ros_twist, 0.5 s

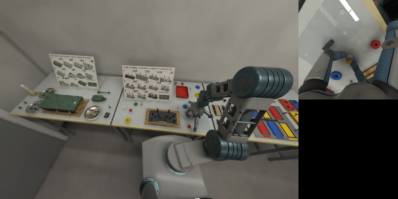R 345 -206 25, 0 0 -100, 15 99 0, 21, tips 0 -19 158, 124 0 138, 0 20 159, -124 0 138. Base. Camera 12 158 756, 58 -4 -82, -7 -100 0

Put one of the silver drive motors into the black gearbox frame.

twist: {linear: {x: 0.000, y: 0.029, z: 0.038}, angular: {x: -0.02, y: 0.00, z: -0.07}}
gripper: {position: 0.004}
thumb: {thumb_x: 0.000, thumb_y: 0.014, thumb_z: -0.005}
index: {index_x: -0.021, index_y: 0.000, index_z: 0.017}
middle: {middle_x: 0.000, middle_y: -0.022, middle_z: -0.012}
ring: {ring_x: 0.021, ring_y: 0.000, ring_z: 0.017}
cmd_vel: {linear: {x: 0.000, y: 0.000}, angular: {z: 0.000}}
